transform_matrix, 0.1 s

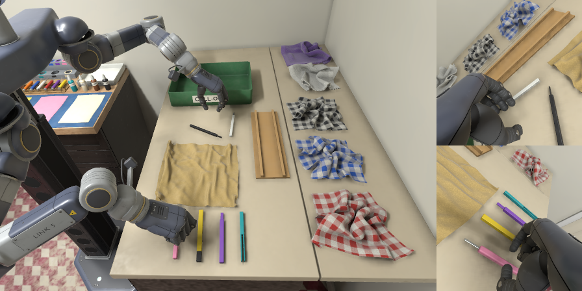R 442 -311 24, 0 0 -100, 100 4 0, 11, tips 17 29 106, 17 66 108, 6 44 74, -10 40 66, -22 39 60. L 514 137 78, -1 0 -100, -99 14 1, 31, tips 15 -24 125, 21 -69 125, 4 -70 125, -12 -70 121, -28 -72 109. Base. Camera 602 -637 641, -7 71 -70, 100 4 -7
right matrix: -0.037 0.999 -0.004 0.442 0.999 0.037 -0.003 -0.311 -0.002 -0.004 -1.000 0.024; gripper: 0.011; thumb: 0.017 0.029 0.106; index: 0.017 0.066 0.108; middle: 0.006 0.044 0.074; ring: -0.010 0.040 0.066; little: -0.022 0.039 0.060
left matrix: -0.144 -0.990 -0.006 0.514 -0.990 0.144 0.002 0.137 -0.001 0.007 -1.000 0.078; gripper: 0.031; thumb: 0.015 -0.024 0.125; index: 0.021 -0.069 0.125; middle: 0.004 -0.070 0.125; ring: -0.012 -0.070 0.121; little: -0.028 -0.072 0.109
base: 0.000 0.000 0.000

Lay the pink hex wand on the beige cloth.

right matrix: -0.038 0.999 -0.003 0.442 0.999 0.037 -0.003 -0.312 -0.003 -0.003 -1.000 0.011; thumb: 0.017 0.028 0.107; little: -0.021 0.039 0.060
left matrix: -0.144 -0.990 -0.006 0.514 -0.990 0.144 0.002 0.137 -0.001 0.007 -1.000 0.077; thumb: 0.015 -0.024 0.124; index: 0.021 -0.070 0.125; little: -0.028 -0.071 0.109
